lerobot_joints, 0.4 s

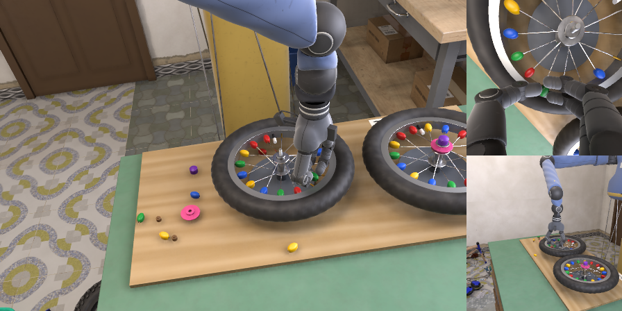R joints 86 22 -116 94 -64 -7 26, 732 -68 106, 1 -3 -100, -72 69 -3, 4, tips 0 -15 159, 15 7 158, -15 15 161. Torso joints 879. Camera 1359 -313 789, -74 9 -67, 22 97 -11
{"j1.pos": 85.8, "j2.pos": 21.8, "j3.pos": -116.4, "j4.pos": 94.3, "j5.pos": -63.9, "j6.pos": -7.4, "j7.pos": 26.2, "grip.pos": 3, "thumb_x.pos": 0.0, "thumb_y.pos": -15.3, "thumb_z.pos": 158.6, "index_x.pos": 15.2, "index_y.pos": 7.0, "index_z.pos": 158.2, "middle_x.pos": -15.2, "middle_y.pos": 15.3, "middle_z.pos": 160.8, "t1.pos": 878.6}

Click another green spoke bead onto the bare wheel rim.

{"j1.pos": 84.4, "j2.pos": 21.4, "j3.pos": -116.9, "j4.pos": 93.8, "j5.pos": -63.5, "j6.pos": -9.4, "j7.pos": 27.5, "grip.pos": 0, "thumb_x.pos": 0.0, "thumb_y.pos": -11.4, "thumb_z.pos": 156.5, "index_x.pos": 15.2, "index_y.pos": 6.8, "index_z.pos": 158.0, "middle_x.pos": -15.2, "middle_y.pos": 9.1, "middle_z.pos": 157.7, "t1.pos": 878.6}
